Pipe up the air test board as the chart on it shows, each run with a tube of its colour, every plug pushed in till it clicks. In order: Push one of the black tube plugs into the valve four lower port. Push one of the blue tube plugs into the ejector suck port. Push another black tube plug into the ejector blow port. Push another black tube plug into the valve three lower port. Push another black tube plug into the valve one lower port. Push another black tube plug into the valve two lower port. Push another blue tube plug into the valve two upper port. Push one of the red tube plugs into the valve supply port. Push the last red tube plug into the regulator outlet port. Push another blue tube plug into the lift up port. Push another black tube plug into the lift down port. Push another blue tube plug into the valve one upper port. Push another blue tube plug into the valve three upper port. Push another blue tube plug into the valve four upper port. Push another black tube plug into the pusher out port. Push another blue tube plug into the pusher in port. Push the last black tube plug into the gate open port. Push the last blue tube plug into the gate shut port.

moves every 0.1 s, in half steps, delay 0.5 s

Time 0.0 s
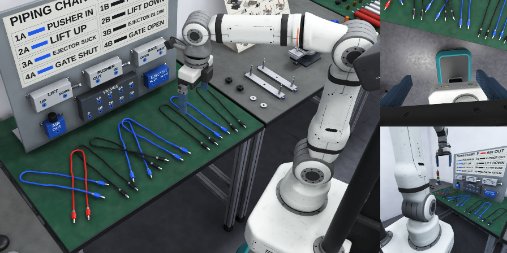C543 R512707491500600500550500587110e601641468

hold
R499502506502500503500
R501504516507500510500
R502508528512500518500
R502510539515500526500
R501512548517500529500
R502512549519500531500
R502514549520500533500
R502514549520500533500
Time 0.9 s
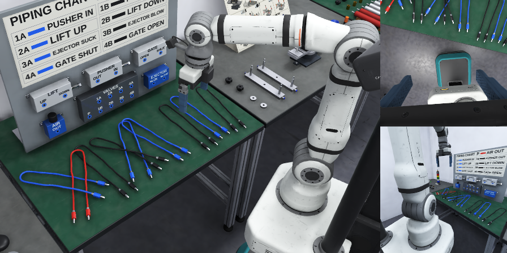C543 R512707493495600503550500587110e603641468

R502514549520502533500
R502514549519502531500
R502514549519500531500
R501514548521500531500
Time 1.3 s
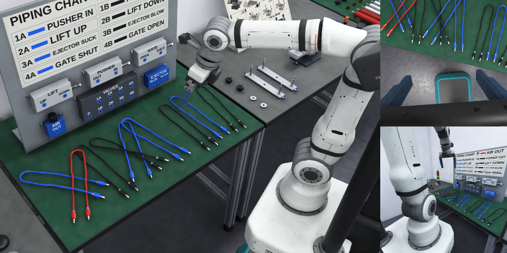C543 R512710502475596514550500587110e612642465

R501512540518500527500
R501508531513500520500
R501504519508500512500
hold
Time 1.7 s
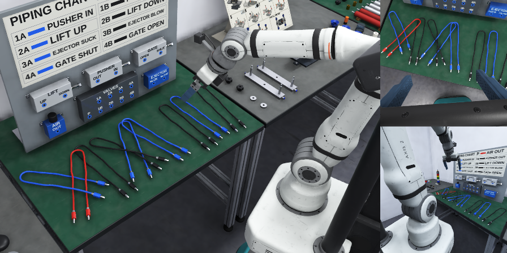C543 R512713513454585526551501586110e621644460

hold
hold
hold
B500500502
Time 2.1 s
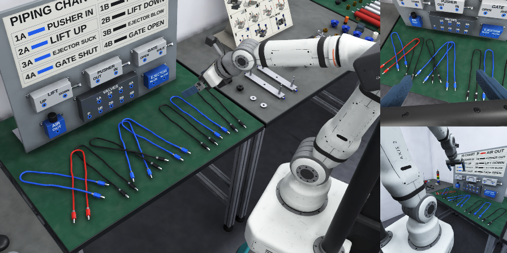C543 R512716520441573535550500586110e623645456

B500500507
B500500515
B500500526
B500500537
B500500547
R499500498 B501500557
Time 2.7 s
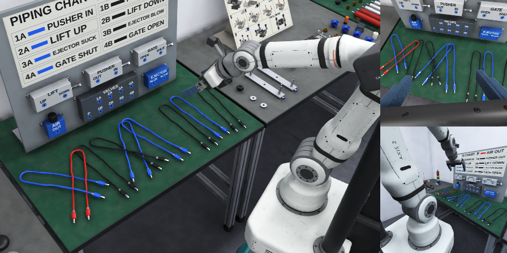C543 R512716521440572535550500586110e624645455

B501500566
B500499576
B500499586
R503498498 B501500593
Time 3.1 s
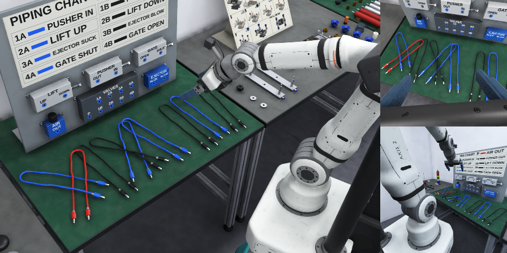C543 R510716516438572532546500589110e624645455

B501500599
B499498603
B501500608
B502500614
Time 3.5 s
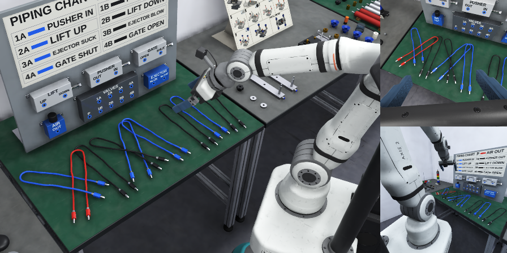C543 R504716502435572524534500594110e624645457

R492504496 B498496613
B500498616
B502502616
B499496613
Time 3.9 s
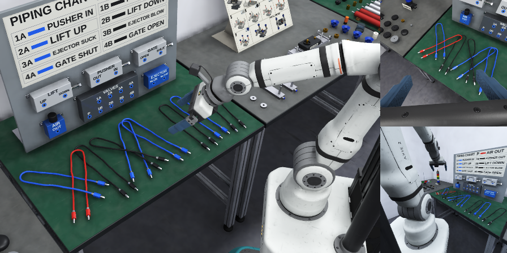C543 R499715478431572510515500599110e625645459

B498496612
B503502607
B501498607
B500494605
